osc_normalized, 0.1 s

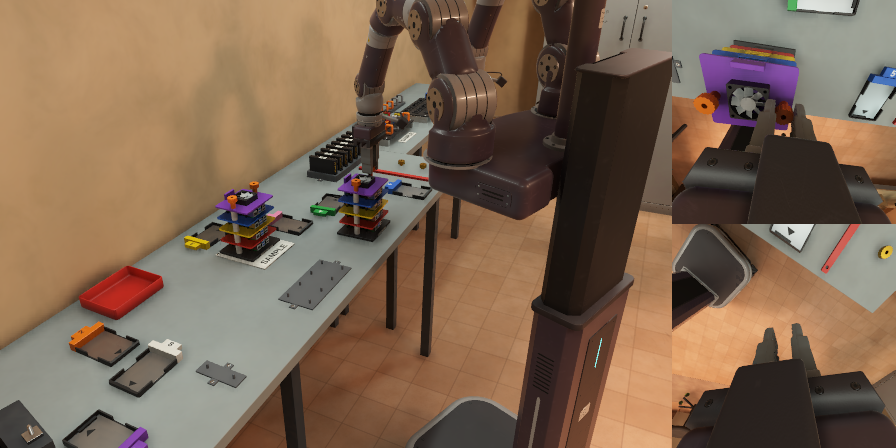R 391 -294 1067, 0 0 -100, 87 -50 0, 21. L 464 30 1019, 0 0 -100, 32 -95 0, 23. Base. Camera -555 1022 1604, 67 -57 -47, -66 -75 -4

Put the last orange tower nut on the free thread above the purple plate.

[0.000, 0.000, 0.000, 0.000, 0.000, 0.000, 0.56, 0.000, 0.000, 0.000, 0.000, 0.001, -0.275, 0.58, 0.000, 0.000, 0.000]
